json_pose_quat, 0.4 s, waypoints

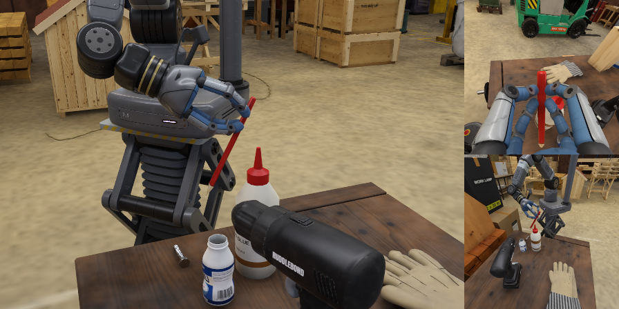R 315 330 247, -35 83 -44, 86 9 -50, 17, tips 0 -15 123, 15 0 122, 0 15 122, -15 0 122. Camera 935 594 466, -84 -37 -39, -41 91 0
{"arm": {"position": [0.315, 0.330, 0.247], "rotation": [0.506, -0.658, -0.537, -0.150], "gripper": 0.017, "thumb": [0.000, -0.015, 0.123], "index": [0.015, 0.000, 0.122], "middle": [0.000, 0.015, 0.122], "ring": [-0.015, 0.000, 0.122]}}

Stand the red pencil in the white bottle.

{"arm": {"position": [0.408, 0.330, 0.259], "rotation": [0.641, -0.649, -0.356, -0.202], "gripper": 0.002, "thumb": [0.000, -0.010, 0.120], "index": [0.009, -0.001, 0.119], "middle": [0.000, 0.010, 0.119], "ring": [-0.009, -0.001, 0.119]}}
